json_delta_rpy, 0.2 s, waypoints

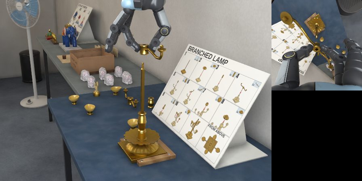R 672 -1 330, 7 11 -99, -80 60 1, 20, tips 0 -23 175, 30 94 176, 0 20 177, -30 100 174. Base. Camera 293 -820 522, 37 86 -34, 92 -39 1

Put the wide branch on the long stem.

{"arm": {"position": {"x": -8.7, "y": -12.6, "z": -9.1}, "rotation": {"roll": -0.1, "pitch": 0.3, "yaw": 0.0}, "grip": 0.04, "thumb": {"thumb_x": 0.0, "thumb_y": 11.3, "thumb_z": -3.9}, "index": {"index_x": 0.0, "index_y": 0.6, "index_z": -0.3}, "middle": {"middle_x": 0.0, "middle_y": -17.1, "middle_z": -6.3}, "ring": {"ring_x": 0.0, "ring_y": -0.3, "ring_z": 0.2}}}
